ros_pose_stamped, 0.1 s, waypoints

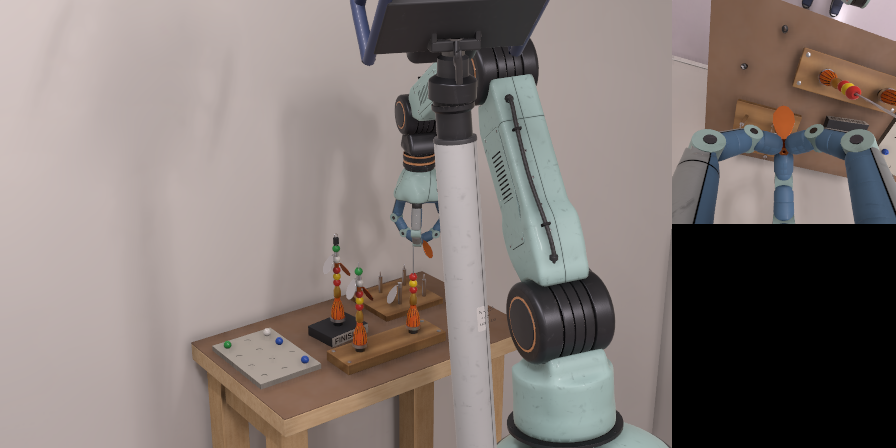R 474 -146 164, 0 0 -100, 26 97 0, 4, tips 0 -10 132, 9 5 132, -9 5 132. Base. Camera -991 1041 937, 77 -53 -36, -57 -82 -2
pose: {position: {x: 0.4738, y: -0.1461, z: 0.1636}, orientation: {x: 0.129, y: 0.992, z: 0.000, w: 0.001}}
gripper: {position: 0.0045}
thumb: {thumb_x: 0.0000, thumb_y: -0.0103, thumb_z: 0.1318}
index: {index_x: 0.0089, index_y: 0.0049, index_z: 0.1322}
middle: {middle_x: -0.0090, middle_y: 0.0048, middle_z: 0.1320}
base: {forward: 0.0000, left: 0.0000, turn_left: 0.000}

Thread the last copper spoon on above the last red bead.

pose: {position: {x: 0.4639, y: -0.1361, z: 0.1723}, orientation: {x: 0.017, y: 1.000, z: 0.000, w: 0.000}}
gripper: {position: 0.0000}
thumb: {thumb_x: 0.0000, thumb_y: -0.0088, thumb_z: 0.1305}
index: {index_x: 0.0059, index_y: 0.0038, index_z: 0.1300}
middle: {middle_x: -0.0059, middle_y: 0.0035, middle_z: 0.1299}
base: {forward: -0.0003, left: -0.0004, turn_left: 0.000}
